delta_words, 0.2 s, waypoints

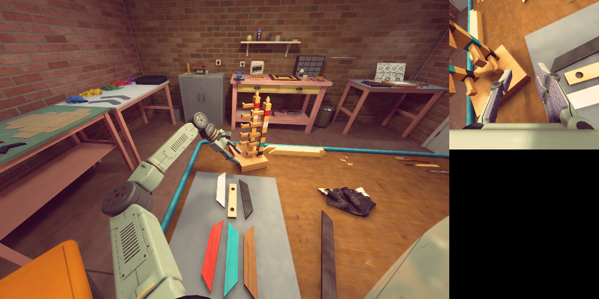R 58 446 571, 69 72 2, -32 33 -89, 46. Base. Head -29 36. Camera 577, 0 58 81, 100 0 0

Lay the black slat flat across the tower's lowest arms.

R right 2 near 21 tipaway 3 cw 7 tipleft 5 B500500500 E500500
